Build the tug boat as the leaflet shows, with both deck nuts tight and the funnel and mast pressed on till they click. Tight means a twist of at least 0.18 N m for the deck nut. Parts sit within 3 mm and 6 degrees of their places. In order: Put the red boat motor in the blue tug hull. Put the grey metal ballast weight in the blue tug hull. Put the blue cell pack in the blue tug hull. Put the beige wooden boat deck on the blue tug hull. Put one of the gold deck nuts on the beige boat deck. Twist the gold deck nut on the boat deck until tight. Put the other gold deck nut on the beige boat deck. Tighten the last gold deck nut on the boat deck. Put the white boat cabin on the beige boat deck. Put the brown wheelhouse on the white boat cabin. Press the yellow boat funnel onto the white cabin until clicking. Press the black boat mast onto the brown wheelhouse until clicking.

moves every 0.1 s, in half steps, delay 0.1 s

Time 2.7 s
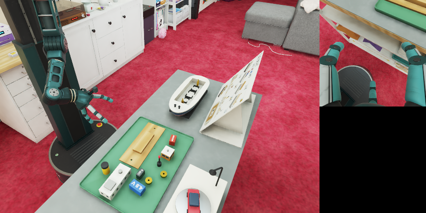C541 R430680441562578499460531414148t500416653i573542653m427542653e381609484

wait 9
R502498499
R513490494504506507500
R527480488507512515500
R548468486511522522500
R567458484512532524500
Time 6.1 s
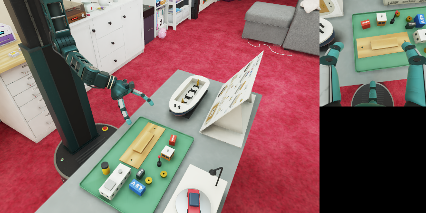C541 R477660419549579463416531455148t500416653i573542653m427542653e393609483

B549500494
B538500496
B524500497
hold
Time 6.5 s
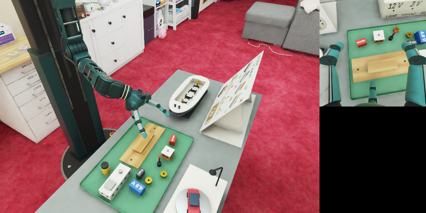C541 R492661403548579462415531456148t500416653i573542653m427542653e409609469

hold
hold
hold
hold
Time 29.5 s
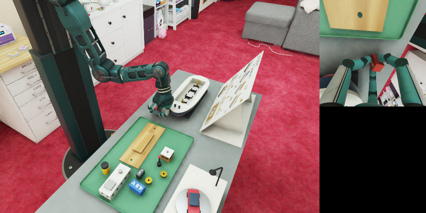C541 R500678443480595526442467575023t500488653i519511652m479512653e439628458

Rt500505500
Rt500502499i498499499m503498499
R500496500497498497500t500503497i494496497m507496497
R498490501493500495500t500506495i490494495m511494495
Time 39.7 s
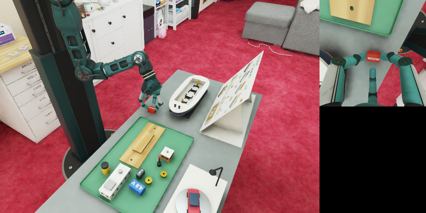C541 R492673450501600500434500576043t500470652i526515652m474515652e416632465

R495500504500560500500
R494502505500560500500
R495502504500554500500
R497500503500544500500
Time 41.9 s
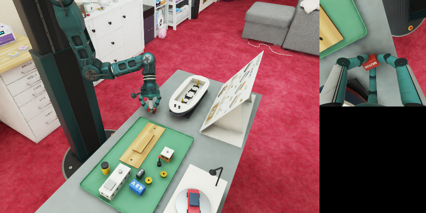C541 R490679451500600500491500600027t500479653i518510653m480511653e424632465

Rt500507496i491495495m511494494
Rt500508497i492495496m510494495
Rt500505498i497498498m506496497
hold
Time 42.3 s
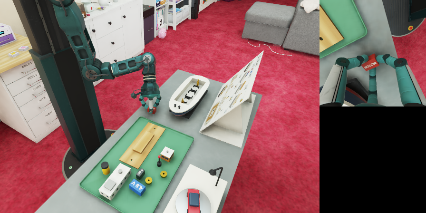C541 R490679451500600500491500600025t500479652i516509651m481511652e424632465

hold
R503488500499498496500i497498499
R506474501498494491500
R512462505496486483500
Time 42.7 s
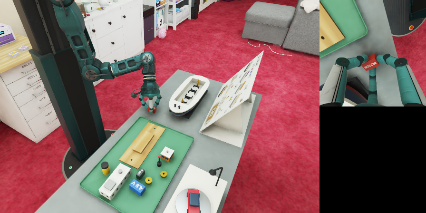C541 R491678451502600499490501599026t500479652i517510651m481511652e423632465

R520456509493480472500
R533450514489472462500
R546446521486464455500
R557446531485458450500i497497498m506495497
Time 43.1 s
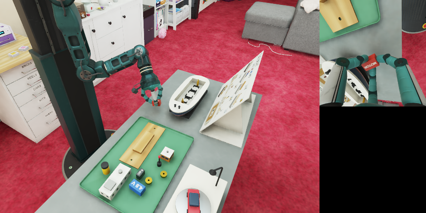C541 R497668454525597495474511596026t500479652i517510651m481511652e417632465

R564448540483456452500t500506498i495497498m507494497
R573458551482452460500t500507497i494496497m508494495
R580470559483446470500i494496497m509493495
R585484562484442487500i494496497m509493495
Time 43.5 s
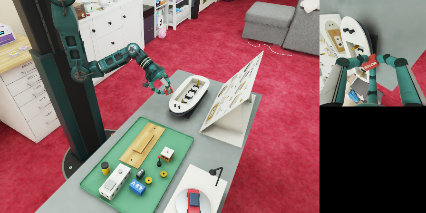C541 R512657463554584498450534580025t500479652i517510651m481511651e410632464

R587496561483442504500i495496498m508493496
R589500554480444519500i495496498m508493496
R587500545479446531500i495496498m508493496
R583498538479448541500i495496498m508493496
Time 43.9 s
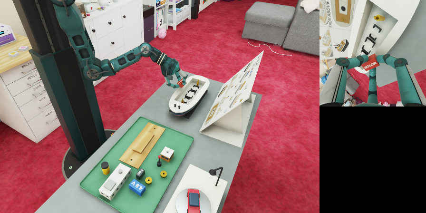C541 R530656475548588508421539548025t500479652i517510651m481511651e423632467

R578496531480452545500i495496497m508493496
R567496525483458542500i495496497m508493496
R556500521485464538500t500507497i495496497m508493496
R541508512489472530500i495496498m508492496
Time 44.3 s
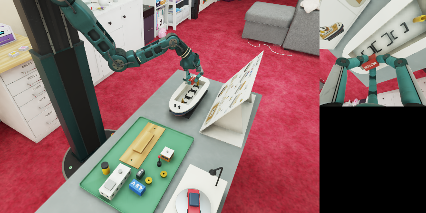C541 R545657482515599506402514514025t500479652i516510651m481511651e453622471

R528510508491480520500i495496498m508492496
R513508503496490511500i495496498m508492496
Ri495495498m508492496
Rt500506498i497497499m506493497
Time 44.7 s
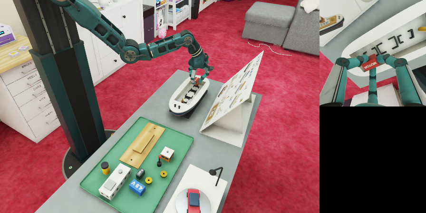C541 R550659483501600501400501501025t500479652i517510651m481511652e467612473

Rt500505498i499498499m505494497
R500502500i499498499m505494497
R500512500499500498500i499498499m505494497
R500522500i498497499m505494497
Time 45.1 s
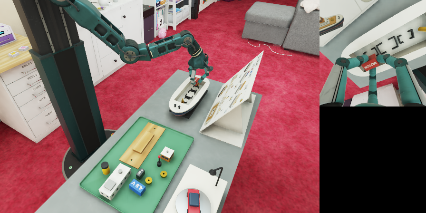C541 R550659483501600502400501501026t500479652i517510651m481511652e467612473

R500524500i498497499m505494497
R500518500i499497499m505494497
R500516500i499497499m505494497
R500516500i499497499m505494497
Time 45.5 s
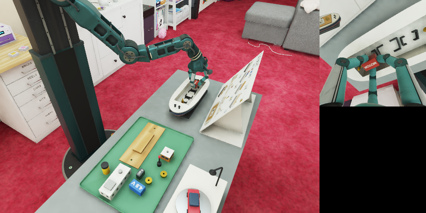C541 R550664483501600501400501501026t500479652i517510651m481511652e466613473

R500516500i499497499m505494497
R500514500i499497499m505494497
R500512500i499497499m505494497
R500510500i499497499m505494497
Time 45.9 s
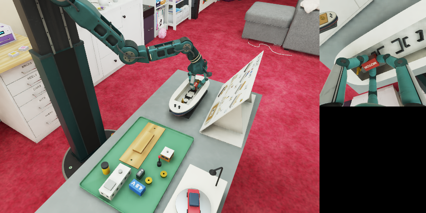C541 R550667483502600501400502501026t500479652i517510651m481511652e466613473

R499508498i499497499m505494497
R497506500t500507497i498496499m505493497
Ri497496498m506492496
Rt500508497i495495498m507492496
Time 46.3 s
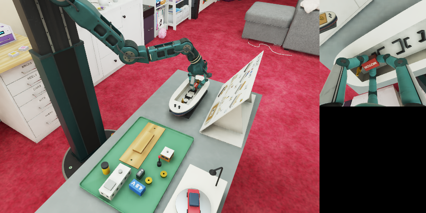C541 R550668483502600502400502501025t500479652i517510651m481511651e466613473

Rt500506497i497496498m505494497
R497504500t500502499i499499499m502498499
Rt500499500i501500500m499500500
Rt500499500i502501500m499501500
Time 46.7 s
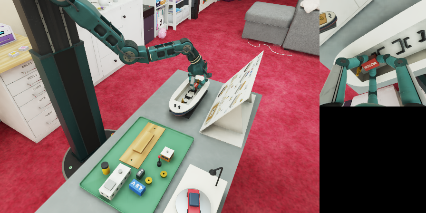C541 R550668483502600502400502502026t500478652i517510651m481511651e466613473

Rt500498500i502501500m498501500
Rt500498500i503502500m497502500
hold
Rt500499500m496502501
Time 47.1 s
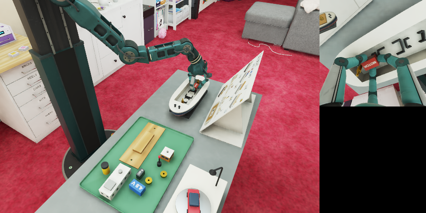C541 R550668483502600502400502502030t500475652i520511651m481511651e466613473

R498498501m495503501
R497476503
R497454503m494503501
R497462500i501501501m498501501
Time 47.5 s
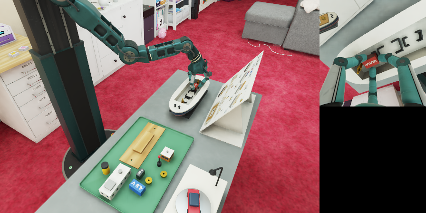C541 R550664483502600501400502501034t500475652i521512651m477513651e466613473

R500484500t500499500i502501501m500500501
R502498499
hold
Rt500499500i501501500
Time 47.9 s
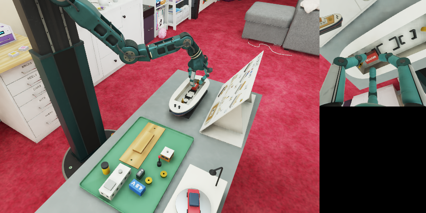C541 R550661483502600501400502501036t500474652i522513652m476514652e467613473

hold
R492498496499502496500t500498500i502501500m498501500
R480492488498508486500i502501500
R463488474497514474500
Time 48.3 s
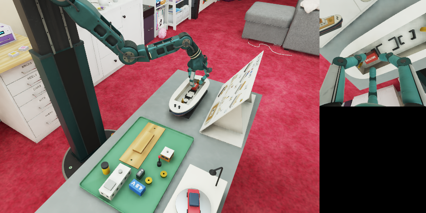C541 R549661483504600500400504502039t500472652i524514652m476514652e466614473

R447486458495520463500
R436484441495526457500
R427484425496528454500
R426486411496530454500
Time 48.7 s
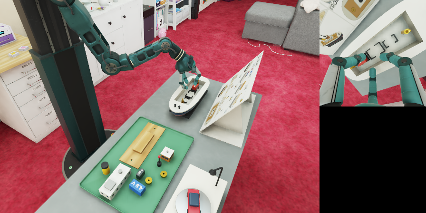C541 R538657472531595495407532518041t500472652i525514652m475515652e445626470

R427488399495530457500
R433492394496528464500
R438496391496528470500
R441500388496528477500
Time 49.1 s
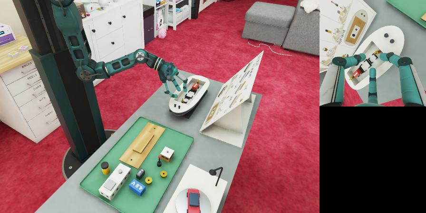C541 R524654451555582484425557534041t500472652i525514652m475515652e418632465

R442504387497526484500
R445508387500526490500
R445512387501526494500
R444516388501526502500
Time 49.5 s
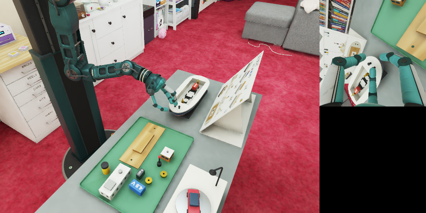C541 R512655427560576473440565547041t500472652i525514652m475515652e404632467

R444518388504526507500
R444520388509528514500
R444524388514528517500
R446526388518528522500
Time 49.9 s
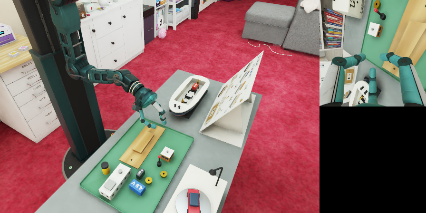C541 R500659403549580466446558561041t500472652i525514652m475515652e406632469

R450526386523528528500
R456526388528530534500
R465526392532530538500
R475524401534530542500
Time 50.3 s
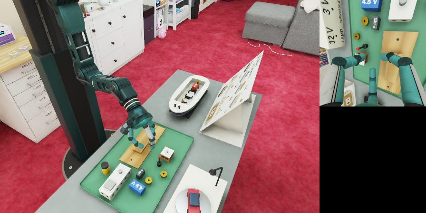C541 R489665380525594475452534580041t500472652i525514652m475515652e419632458

R485522413534528542500
R494518430531524537500
R498514450524518529500
R500508472514512520500
